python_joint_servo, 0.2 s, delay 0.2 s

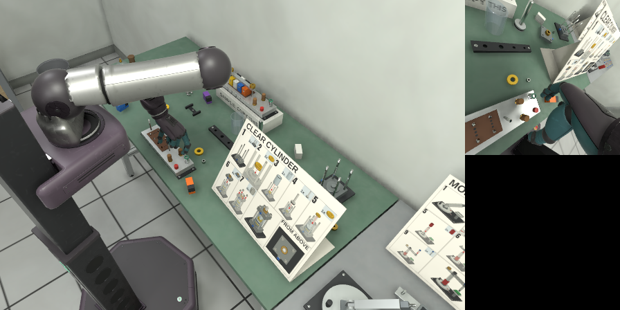R joints 40 87 50 123 67 -82 -24, 343 -7 112, -21 14 -97, 31 -93 -21, 78, tips 15 0 124, 24 93 125, 7 93 125, -10 40 66, -21 39 59. Torso joints 901. Base. Camera -189 -688 1009, 52 40 -75, 61 -79 0
arm.servo_j([0.702, 1.517, 0.881, 2.145, 1.165, -1.433, -0.413])
arm.gripper.move(0.078)
arm.move_thumb(0.015, 0.000, 0.124)
arm.move_index(0.024, 0.093, 0.125)
arm.move_middle(0.007, 0.093, 0.125)
arm.move_ring(-0.010, 0.040, 0.066)
arm.move_little(-0.021, 0.039, 0.059)
torso.move(0.901)
base.move(0.000, 0.000, 0.000)

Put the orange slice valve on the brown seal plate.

arm.servo_j([0.929, 1.579, 0.861, 1.814, 1.663, -1.569, -0.423])
arm.move_index(0.024, 0.094, 0.125)
arm.move_middle(0.006, 0.093, 0.125)
